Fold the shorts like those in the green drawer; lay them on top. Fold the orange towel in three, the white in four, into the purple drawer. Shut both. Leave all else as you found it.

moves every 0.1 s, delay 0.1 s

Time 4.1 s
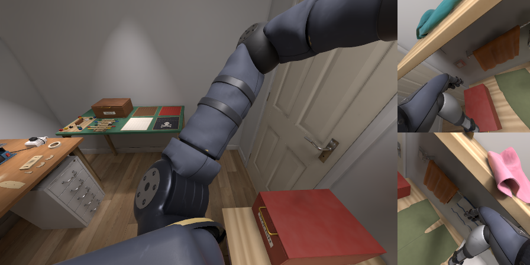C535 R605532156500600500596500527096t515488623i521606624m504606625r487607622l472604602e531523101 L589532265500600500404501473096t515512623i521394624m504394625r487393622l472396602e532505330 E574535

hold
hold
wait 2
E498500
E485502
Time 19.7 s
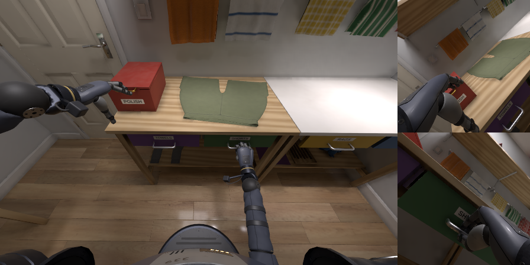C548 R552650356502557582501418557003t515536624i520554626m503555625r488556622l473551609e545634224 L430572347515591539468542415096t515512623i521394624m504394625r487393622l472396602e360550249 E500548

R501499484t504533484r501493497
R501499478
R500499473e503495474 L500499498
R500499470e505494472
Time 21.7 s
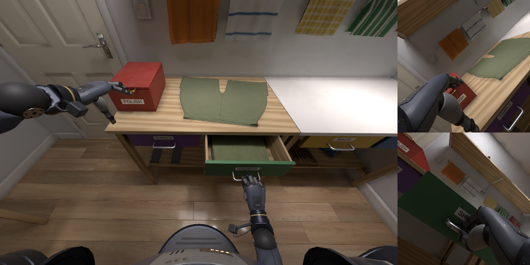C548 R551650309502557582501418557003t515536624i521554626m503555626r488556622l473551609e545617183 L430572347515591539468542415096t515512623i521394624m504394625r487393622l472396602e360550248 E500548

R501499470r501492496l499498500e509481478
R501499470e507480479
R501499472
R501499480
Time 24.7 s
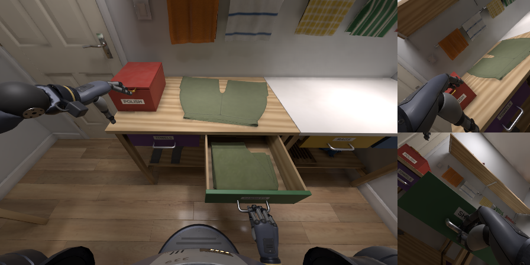C548 R550650279502557582500418557008t516534624i522556627m505557627r488558622l473551609e554596164 L430572347515591539468542415096t515512623i521394624m504394625r487393622l472396602e360550249 E500548

Rt500493499i500512500m500508499r500508500l498511500
Rt500486500i500515499m500513499r500512500l500519500
Rt499485501i499520499m499515499r500516500l499520501
Ri499511499m499513500r500510500
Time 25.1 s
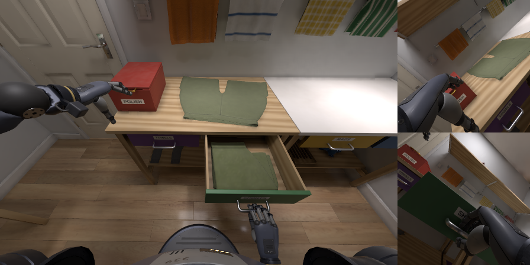C548 R550650279501557582501418557029t516524624i522569626m505567625r488568622l472565610e555595164 L430572347515591539468542415096t515512623i521394624m504394625r487393622l472396602e360550249 E500548

Rm499507500r500507500l500510499
Rt500499500
Ri500499500
hold
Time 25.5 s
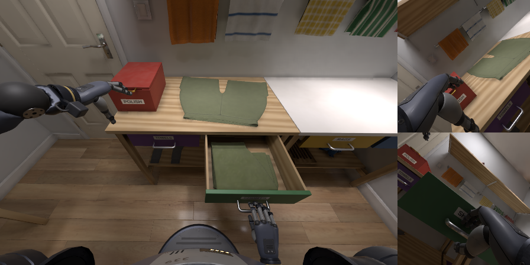C548 R550650279501557582501418557046t515517625i521578625m504577625r488577622l472578609e555595164 L430572347515591539468542415096t515512623i521394624m504394625r487393622l472396602e360550249 E500548

R501499499
R501495495
R501491490e505487492
R500490488e522486494
R499489491502500501500e549490500
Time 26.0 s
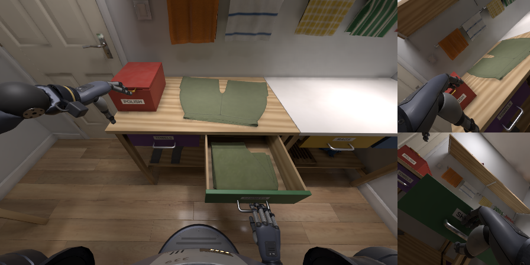C548 R551648277501557582501418557045t515517625i521577625m504577625r488577622l472579609e556593162 L430572347515591539468542415096t515512623i521394624m504394625r487393622l472396602e360550249 E500548

R500491493e579495514
R502498494499500500500e569497518
R503502496e533498511
Re506500503
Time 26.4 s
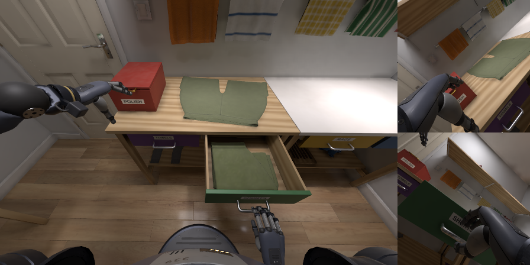C548 R550645273501557582501418557045t515517625i521577625m504577625r488577622l472579609e581590166 L430572347515591539468542415096t515512623i521394624m504394625r487393622l472396602e360550249 E500548

hold
hold
R501498501 L501497500
R500491500e500491500 L501491500e500491499
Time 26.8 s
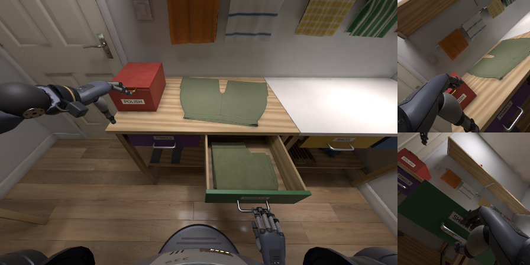C548 R551646273501557582501418557045t515517625i521577625m504577625r488577622l472579609e583590166 L430572347515591539468542415096t515512623i521394624m504394625r487393622l472396602e361550249 E500548

R499483500e500482500 L500483500e500482499
R500476500e500476500 L500476500e500476499
R500473500e500474498 L500472500e500476500
R500474500e500475498 L500473500e500477500
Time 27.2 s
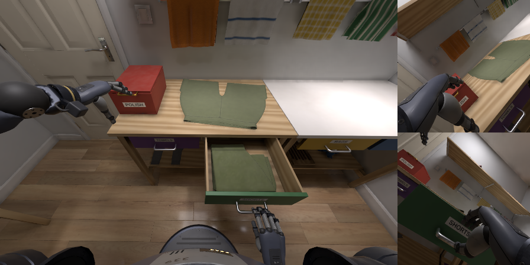C548 R551645273501557582501418557045t515517625i521577625m504577625r488577622l472579609e583589166 L430572347515591539468542415096t515512623i521394624m504394625r487393622l472396602e361550249 E500548

R500477500e500477499 L500477500e500478499
R500479500e500478500 L500479500e500479499
R500478500e501477500 L500478500e500478499
R500478500e501477500 L500478500e500477499
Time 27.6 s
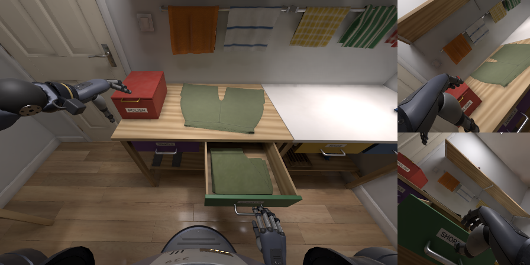C548 R551644273501557582501418557045t515517625i521577625m504577625r488577622l472579609e583589166 L430571347515591539468542415096t515512623i521394624m504394625r487393622l472396602e361550249 E500548

R500481500e500480501 L500481500e500478499
R500489500e500487501 L500489500e500484499
Re500495501
hold
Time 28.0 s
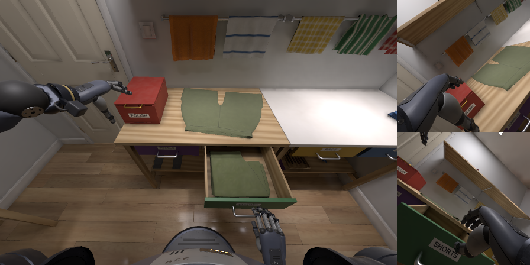C548 R551645273501557582501418557045t515517625i521577625m504577625r488577622l472579609e583589166 L430572347515591539468542415096t515512623i521394624m504394625r487393622l472396602e360549249 E500548

hold
hold
hold
R501494511499500500500 L510503495498499500500
R502489523498500499500 L520507491496499501500
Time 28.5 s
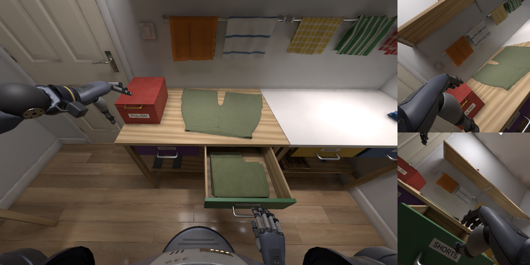C548 R551646273501557582501418557045t515517625i521577625m504577625r488577622l472579609e583590166 L430572347515591539468542415096t515512623i521394624m504394625r487393622l472396602e360550249 E500548

R503487530497500499500 L526509489495499502500
R504489532495501500500 L526510489495498502500t500497501i500503501m500503500r500503500l500502501
R504490535494501500500 L526510489495498502500t500494502m500502500
R504491537493500500500 L525509489495499502500t500497501m500503500r500503500
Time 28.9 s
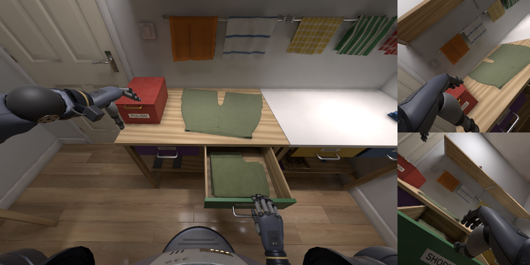C548 R552641285502561579501421561045t515517625i521577625m504577625r488577622l472579609e578594167 L439576342512593534469536412096t515512623i521395624m504394625r487394622l472396602e362548255 E500548

R504491541492500500500 L525508489495500502500t500495501i500504501m500502500r500503500l500502501
R503492540491500500500 L525508489496500501500t500486502i500509502m500505500r500503500
R501495524494500500500 L515505493497500500500t500497500i500502500m500501500
R500499507e485507507 Lt500492501i500504500m500503500
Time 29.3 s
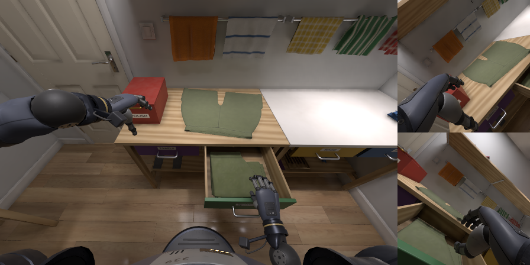C548 R554638301502570572501428570045t515517625i521577625m504577625r488577622l472579609e556607172 L450580337509596527469529409090t515504625i521401626m504398625r488398622l472399604e365546265 E500548

Re507501500 L501499499t500508499i500496499m500501500l500501501
R501500499500500501500 Lm500501500
Re505500500
Lt500502499
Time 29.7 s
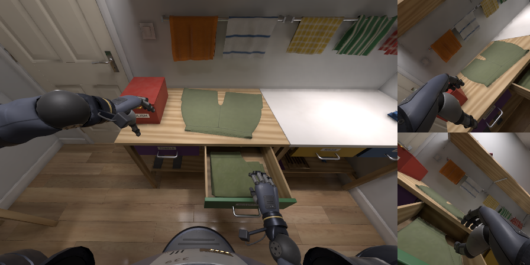C548 R554638303502571570501430571045t515517625i521577625m504577625r488577622l472579609e552609174 L451580337509596526469528409090t515505625i521400626m504400625r488399622l472400604e365545267 E500548

hold
Re504500500 Ll500499500
hold
hold
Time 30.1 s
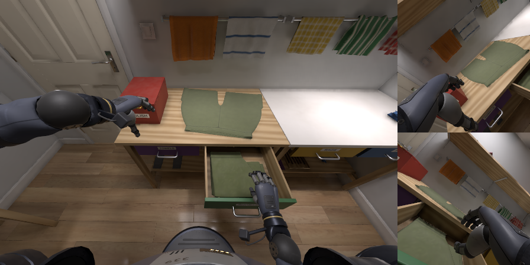C548 R554638303502571570501430571045t515517625i521577625m504577625r488577622l472579609e554609174 L451580337510596526469528409092t515506624i521399626m504400625r488399622l472400605e366545266 E500548

Re505500500
R500500500
hold
Re505499500
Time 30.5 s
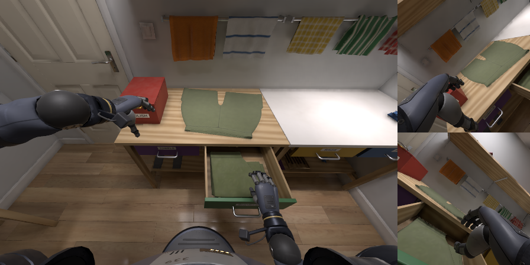C548 R554638303502571570501430571045t515517625i521577625m504577625r488577622l472579609e556609174 L451580337510596526469528409092t515507624i521399626m504400625r488399622l472401605e366545266 E500548

hold
R501498510498500500500e522508510 L506502498499500501500t500497501i500501500m500501500r500503500l500501500
R503495528494500500500 L516506493497500501500t500490502i500504501m500502500
R506493541490500500500 L525508491496500502500t500495500i500504500m500505500r500505500l500503501
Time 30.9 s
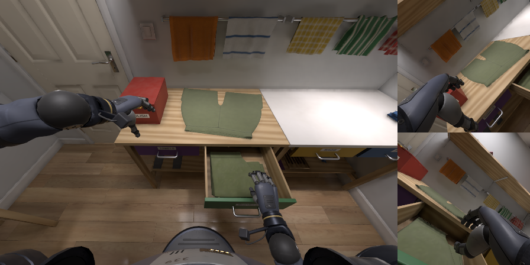C548 R554638305501572569501431572045t515517625i521577625m504577625r488577622l472579609e560610175 L452581336509596526469527409092t515506624i521400626m504400625r488400622l472402605e366545268 E500548

R507493544488500500500 L528509490496500502500i500504499m500505500r500504500
R506491541488500500500 L527509489496500502500t500500499i500502499m500505500r500505500l499501500
R505489538487500500500 L524508488496500501500t500498499i500503499m500504500e518491527
R505487536487500500500 L522508488496500501500t500496500i500506500m500505500r500505500l499500500
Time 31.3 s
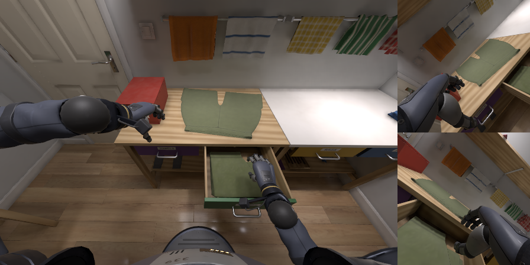C548 R556635319501581559501441581045t515517625i521577625m504577625r488577622l472579609e585621200 L461584332507598521468522408081t515501625i521405625m504405625r488404622l473408608e371543279 E500548

R507487535486500500500 L523508489497500501500t500499500i500502500m500501500
R508486535486500500500 L524509489497500501500t500488501i500507501m500504500r500505500l500501500
R508485534486500500500 L524508489496500501500t500497500i500504500
R508483533487501500500 L523508488496501501500t500497500i500505500m500505500r500505500l500502500
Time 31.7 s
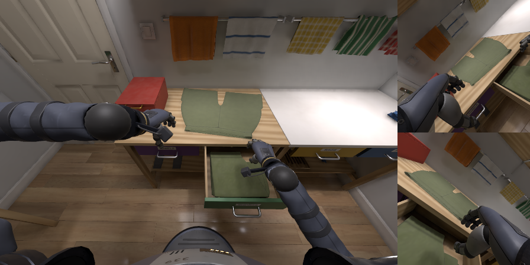C548 R559630336501592540501460592045t515517625i521577625m504577625r488577622l472579609e596624229 L472588326505599515468516407073t515497625i521409625m504409625r488410621l473411609e380541290 E500548

R508481531488501501500 L522508488497501501500t500499499i500503500m500505500l499500499
R507478530489501501500t500499500i500501500m500501500r500501500l500501500 L522508488497501501500t500491500i500504500m500503500r500504500l499499499e526496521
R508475529490501500500 L522507489496501501500t500499500i500503500m500503500r500502500l499496499e526494519
R508472527491502500500t500498500i500502500m500502500r500502500l500502500 L521506489496501501500t500497500r500502500l499498498
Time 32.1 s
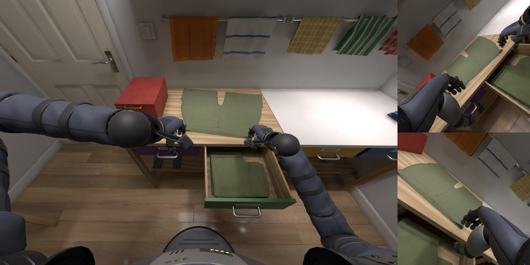C548 R563623349501598522503478597045t515517625i521577625m504577625r488578622l472579609e598620254 L482591321504599510467511406061t515491624i521415625m504415625r488415621l474417611e391540299 E500548

R508470525492503501500m500501500r500501500 L521506488497501501500t500493499i500505500m500504500
R508468525493503501500t500498500i500502500m500501500r500502500l500502500 L521506488497502501500t500499500i500501500m500501500r500502500l499501499
R509467524493503500500m500501500r500501500 L521505489497502501500t500492500i500505500m500503500
R509467524493503500500t500498500m500502500r500502500l500502500 L520505489497502501500t499502500i500501500r500502500l500502500
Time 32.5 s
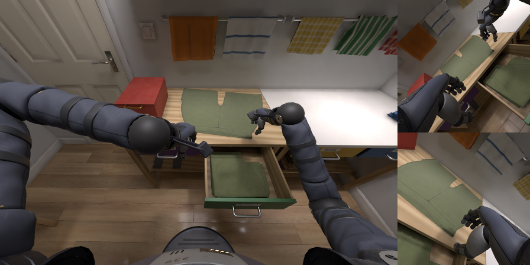C548 R567610360501600510506490599048t515515625i521579625m504579625r487579622l472581609e596612274 L491594316502600505465506407051t516484624i521419625m504418625r488417622l473415609e402538307 E500548

R509468524493503500500i500501500r500501500 L520506488496502501500
R507475519495502500500m500501500 L516505491497501501500i500499500
R503487509 L508502496t500502500
hold
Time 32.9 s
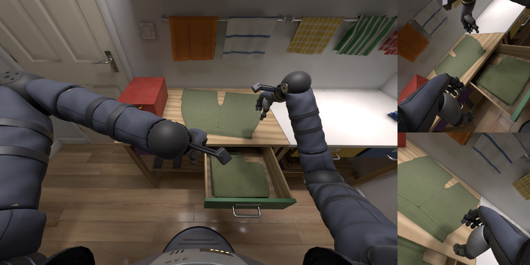C548 R570597369501600499510500599052t515514625i521580625m504580625r487581622l472583609e593600290 L499597311500600500463501407051t515486624i521421625m504420625r488419622l473418609e412539311 E500548

hold
hold
hold
hold
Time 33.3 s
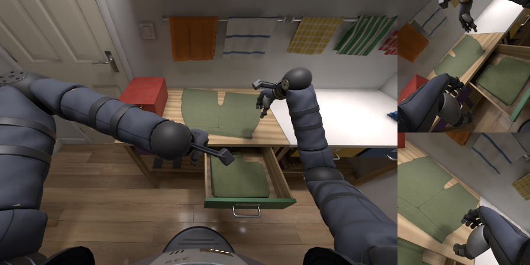C548 R571597370501600500510500599052t515513625i521580625m504580625r487581622l472583609e593600290 L500597311500600500463500407052t515487624i521420625m504420625r488419622l473418609e413539312 E500548

R501501500
R501501500
R501501500
hold
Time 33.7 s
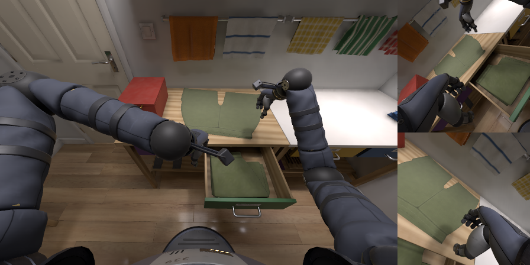C548 R571597370501600500510500599052t515513625i521580625m504580625r487581622l472583609e593600290 L499597311500600500463500407052t515487624i521420625m504420625r488419622l473418609e413539312 E500548

hold
B500500501
B504500507
B510500519
R498500502 L499500501 B517501533
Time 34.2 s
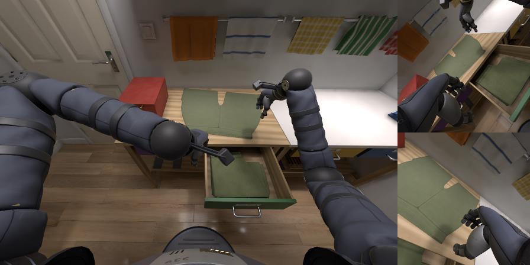C548 R571597370501600500510500599052t515513625i521580625m504580625r487581622l472583609e593600290 L499596311500600501463501407052t515487624i521420625m504420625r488419622l473418609e413539312 E500548

B524501547
B530502557
R498501501 L498501501 B534502565
B537502571
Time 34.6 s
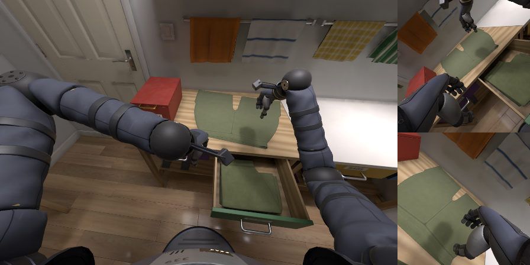C548 R571597370500600500510500599052t515513625i521580625m504580625r487581622l472583609e593600290 L499596311500600501463501407052t515487624i521420625m504420625r488419622l473418609e412539312 E500548

R499500500 B539503574
B540503577
R498499501 B540503575
B538503569
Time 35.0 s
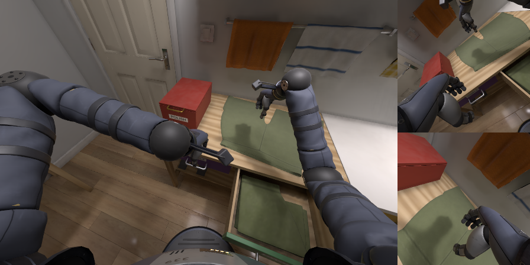C548 R570597370500600500510500599052t515513625i521580625m504580625r487581622l472583609e593600290 L499597311500600500463500407052t515487624i521420625m504420625r488419622l473418609e412539312 E500548

B534502563
R501499498 B529502554
B523501544
B516501532
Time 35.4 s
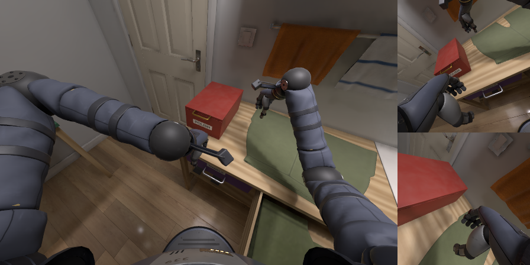C548 R570597370501600499510501599052t515513625i521580625m504580625r487581622l472583609e593600290 L499597311500600500463500407052t515487624i521420625m504420625r488419622l473418609e413539311 E500548

R501499498 B510501519
R502499497 B506501505
L502499498 B510500488
R502500499 B522500470
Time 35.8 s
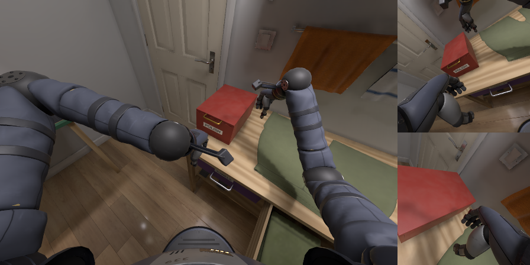C548 R571597370501600499510500599052t515513625i521580625m504580625r487581622l472583609e593600290 L499597311501600500463500407052t515487624i521420625m504420625r488419622l473418609e413539312 E500548

R503502502 B536499454
R503504505 L502502506 B547498441
L502502505499501500500 B554497432
R502501500 B556497428
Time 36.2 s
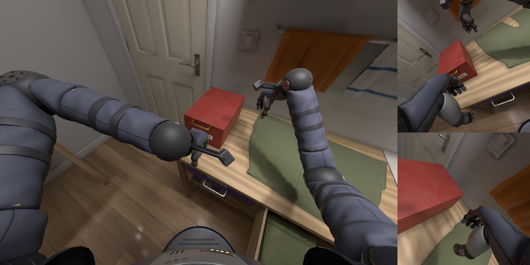C548 R571597370501600500510500599052t515513625i521580625m504580625r487581622l472583609e594600290 L500596311501600501463501407052t515487624i521420625m504420625r488419622l473418609e414539312 E500548

B555496429
B550497435
B543498447
B531498461
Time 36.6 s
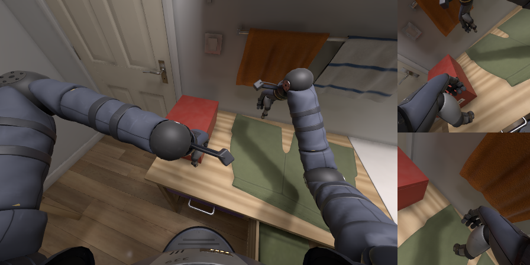C548 R571597369500600500510500599052t515513625i521580625m504580625r487581622l472583609e594600289 L500597311501600500462500408052t515487624i521420625m504420625r488419622l473418609e413539311 E500548

R498498498 B518499476
R498497497 L499498496
R497497497 L498498496501499500500
hold
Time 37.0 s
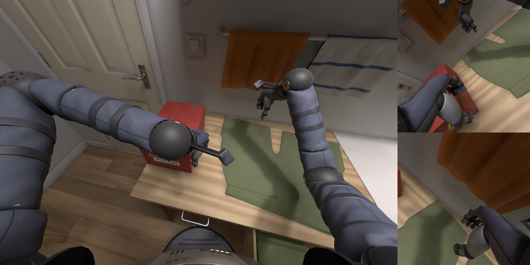C548 R571598369500600499510501599052t515513625i521580625m504580625r487581622l472583609e593600289 L500597311500600500462500408052t515487624i521420625m504420625r488419622l473418609e412539311 E500548

L499500500500500500500
hold
hold
hold
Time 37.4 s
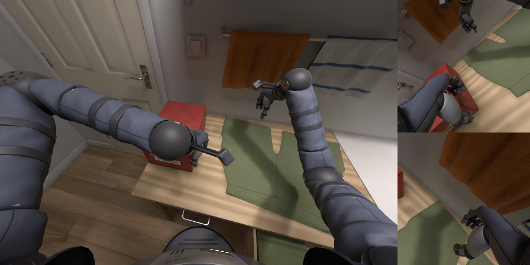C548 R571597370501600500510500599052t515513625i521580625m504580625r487581622l472583609e593600290 L499597311500600500463500407052t515487624i521420625m504420625r488419622l473418609e413539312 E500548

hold
hold
R500500500
E498501
